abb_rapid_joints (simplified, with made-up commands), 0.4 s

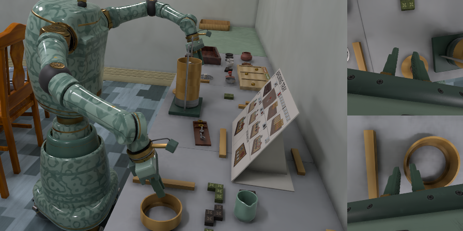R joints 88 68 -88 46 -91 71 -59, 565 -634 54, 37 9 -92, 22 -98 -1, 21. L joints 119 51 -111 98 -111 71 8, 608 261 155, 36 -13 -92, -35 -94 -1, 28. Torso joints 240. Base. Camera 674 -1311 618, -11 89 -44, 99 14 4
T_ROB_R: MoveAbsJ [88.1,67.8,-88.0,46.4,-91.3,71.2,-59.3], v10, fine, tool0;
T_ROB_R: g_MoveTo 20.5;
T_ROB_L: MoveAbsJ [119.0,50.7,-111.4,97.8,-110.9,70.7,7.6], v10, fine, tool0;
T_ROB_L: g_MoveTo 27.7;
Set_torso [240.1];
Set_base [0.0,0.0,0.0];

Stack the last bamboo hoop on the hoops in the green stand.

T_ROB_R: MoveAbsJ [84.7,66.4,-87.2,44.3,-88.7,68.4,-60.3], v60, fine, tool0;
Set_base [0.0,0.1,0.0];
